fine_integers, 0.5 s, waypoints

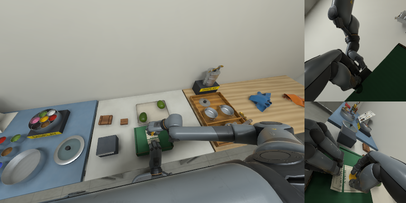R 388 -62 100, 4 7 -100, 36 93 8, 12, tips 17 33 123, 25 61 124, 6 62 125, -13 40 67. L 324 -60 108, 88 8 -46, -47 17 -87, 0, tips 18 -36 123, 24 -51 124, 6 -47 124, -14 -43 56. Base. Camera 125 -14 771, 62 -11 -77, -17 -98 0
38768,-6204,9993,5747,30640,1238,1242,1697,3258,12346,2479,6113,12435,560,6186,12455,-1311,4038,6705,32440,-5962,10780,-14206,16078,-7703,0,1753,-3558,12293,2382,-5075,12385,560,-4673,12407,-1359,-4314,5635,0,0,0

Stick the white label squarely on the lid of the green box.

38888,-6083,9196,5902,30931,-291,1370,1687,3125,12325,2486,6038,12447,560,6169,12433,-1312,4036,6723,32392,-5995,11092,-14212,16081,-7708,0,1748,-3346,12328,2380,-5316,12423,560,-4939,12438,-1350,-4323,5638,2,0,3
